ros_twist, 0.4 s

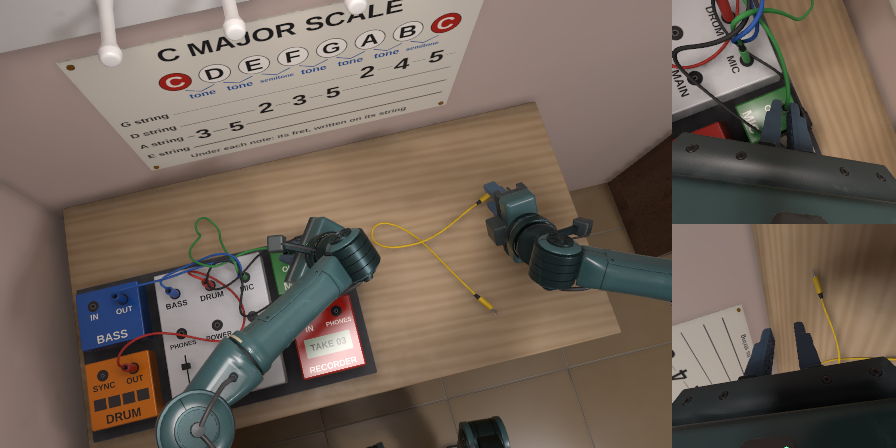R 584 -160 132, 70 1 -71, -71 -13 -70, 26. L 577 197 94, 31 45 -84, 83 -56 1, 9. Base. Camera 347 155 1039, 27 -5 -96, -23 -97 -1

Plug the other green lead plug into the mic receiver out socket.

right_twist: {linear: {x: 0.000, y: 0.000, z: 0.000}, angular: {x: 0.00, y: 0.00, z: 0.00}}
right_gripper: {position: 0.026}
left_twist: {linear: {x: 0.007, y: 0.003, z: -0.030}, angular: {x: 0.00, y: 0.00, z: 0.00}}
left_gripper: {position: 0.000}
cmd_vel: {linear: {x: 0.000, y: 0.000}, angular: {z: 0.000}}
